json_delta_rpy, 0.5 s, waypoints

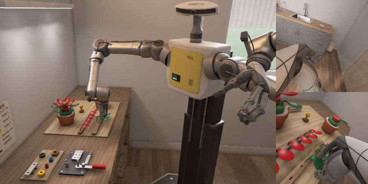R 404 -429 108, 2 1 -100, -49 -87 -2, 16, tips 15 31 135, 26 77 136, 6 48 125, -12 67 132. L 457 451 547, 68 -37 -63, -37 -92 13, 104, tips 9 10 133, 25 -112 135, 6 -113 135, -11 -113 131. Base. Camera 986 729 785, -56 -74 -37, -80 60 2

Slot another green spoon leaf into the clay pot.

{"right": {"position": {"x": -27.4, "y": -54.8, "z": 58.4}, "rotation": {"roll": 0.3, "pitch": 0.7, "yaw": 20.0}, "grip": 0.01, "thumb": {"thumb_x": 0.8, "thumb_y": 5.8, "thumb_z": -1.0}, "index": {"index_x": -0.3, "index_y": -2.8, "index_z": -0.4}, "middle": {"middle_x": 0.3, "middle_y": -0.2, "middle_z": -0.2}, "ring": {"ring_x": 0.1, "ring_y": -1.7, "ring_z": -0.7}}, "left": {"position": {"x": -0.3, "y": 0.0, "z": 0.1}, "rotation": {"roll": 0.0, "pitch": -0.1, "yaw": 0.0}}, "base": {"forward": -0.1, "left": 0.1, "turn_left": 0.0}}
